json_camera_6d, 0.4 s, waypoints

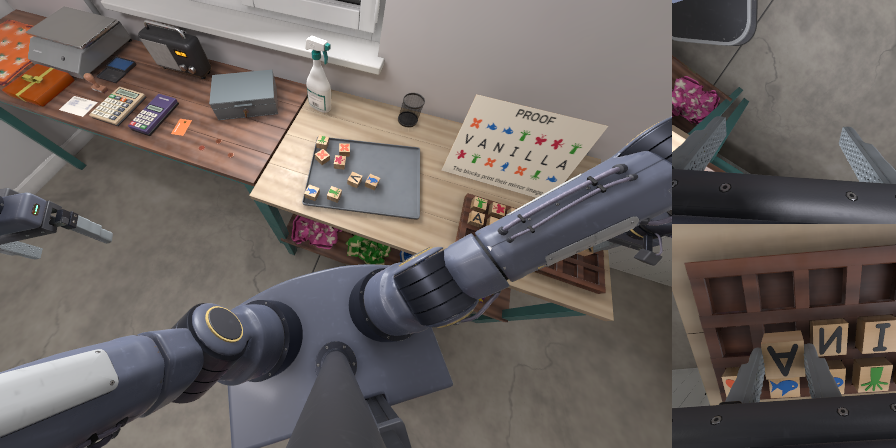R 680 57 668, 0 41 91, -93 -33 14, 36. L -478 36 438, 0 41 91, -97 23 -10, 110. Base. Head -14 66. Camera 709, 0 -41 -91
{"right": {"position": [0.680, 0.057, 0.668], "rotation": [-0.358, 0.852, -0.381, -0.934, -0.327, 0.145], "gripper": 0.036}, "left": {"position": [-0.478, 0.036, 0.438], "rotation": [0.248, 0.884, -0.396, -0.969, 0.228, -0.099], "gripper": 0.110}, "base": [0.000, 0.000, 0.000], "head": [-0.251, 1.150]}

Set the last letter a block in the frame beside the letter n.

{"right": {"position": [0.685, 0.061, 0.671], "rotation": [-0.370, 0.848, -0.380, -0.929, -0.337, 0.151], "gripper": 0.030}, "left": {"position": [-0.478, 0.036, 0.438], "rotation": [0.248, 0.884, -0.396, -0.969, 0.228, -0.098], "gripper": 0.110}, "base": [0.000, 0.000, 0.000], "head": [-0.250, 1.150]}
